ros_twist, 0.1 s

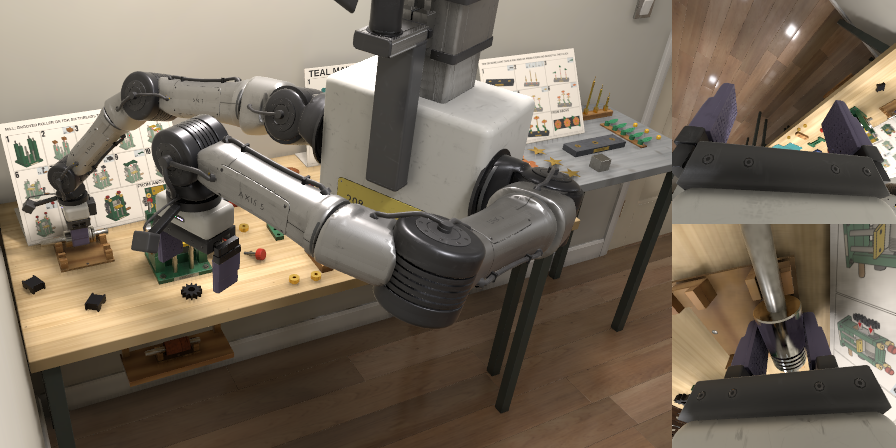R 148 -819 35, 0 0 -100, -45 -89 0, 39. L 440 -87 463, 0 0 -100, 0 -100 0, 94. Base. Camera 982 498 1043, -70 -47 -54, -59 80 7

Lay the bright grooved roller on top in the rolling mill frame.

right_twist: {linear: {x: 0.001, y: 0.004, z: 0.109}, angular: {x: 0.00, y: 0.00, z: 0.00}}
right_gripper: {position: 0.029}
left_twist: {linear: {x: 0.000, y: 0.000, z: 0.000}, angular: {x: 0.00, y: 0.00, z: 0.00}}
left_gripper: {position: 0.094}
cmd_vel: {linear: {x: 0.000, y: 0.000}, angular: {z: 0.00}}
